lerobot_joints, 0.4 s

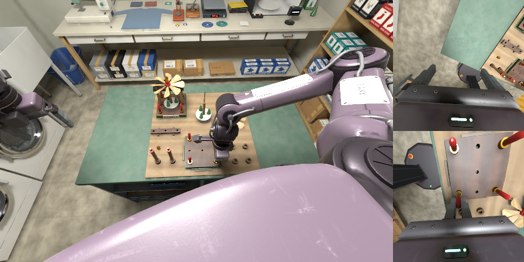R joints 80 57 -113 124 -67 -21 85, 318 -211 108, 0 0 -100, 93 -36 0, 12. L joints 125 42 -130 90 -75 25 132, 532 293 323, 0 0 -100, 0 -100 0, 110. Torso joints 898. Base. Head -23 59. Camera 119 -27 733, 48 -21 -85, -39 -92 0
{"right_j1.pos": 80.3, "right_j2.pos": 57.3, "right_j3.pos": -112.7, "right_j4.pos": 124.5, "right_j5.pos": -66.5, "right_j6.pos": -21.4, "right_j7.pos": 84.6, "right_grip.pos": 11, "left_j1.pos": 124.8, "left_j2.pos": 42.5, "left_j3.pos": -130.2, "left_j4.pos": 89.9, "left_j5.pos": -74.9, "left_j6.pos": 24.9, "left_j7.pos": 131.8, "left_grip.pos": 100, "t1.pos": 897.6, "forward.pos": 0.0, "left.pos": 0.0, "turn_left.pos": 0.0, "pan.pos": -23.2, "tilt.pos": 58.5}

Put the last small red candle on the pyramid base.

{"right_j1.pos": 79.5, "right_j2.pos": 57.2, "right_j3.pos": -113.0, "right_j4.pos": 123.7, "right_j5.pos": -65.6, "right_j6.pos": -22.0, "right_j7.pos": 83.8, "right_grip.pos": 7, "left_j1.pos": 124.8, "left_j2.pos": 42.5, "left_j3.pos": -130.2, "left_j4.pos": 89.9, "left_j5.pos": -74.9, "left_j6.pos": 24.9, "left_j7.pos": 131.8, "left_grip.pos": 100, "t1.pos": 897.6, "forward.pos": 0.0, "left.pos": 0.1, "turn_left.pos": 0.0, "pan.pos": -23.1, "tilt.pos": 58.5}
